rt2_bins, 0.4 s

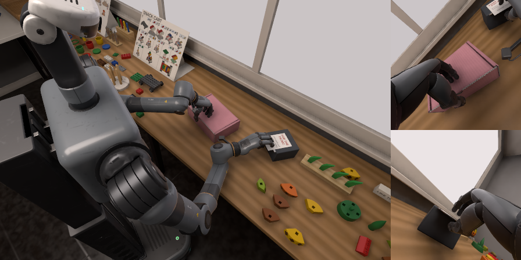R 642 -117 881, 80 -29 -52, 50 -17 85, 27, tips 17 25 123, 26 69 125, 6 69 124, -15 69 121. L 481 157 891, -7 0 -100, -100 -5 7, 49, tips 17 -14 124, 26 -79 125, 6 -80 125, -15 -79 121. Base. Camera 78 -450 1710, 32 53 -79, 86 -52 0

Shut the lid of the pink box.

0 134 126 128 128 128 128 184 128 128 128 128 128 128 128 128 128 128 128 128 128 128 128 128 128 128 125 128 128 128 128 128 128 128 128 128 128 128 128 128 128 128
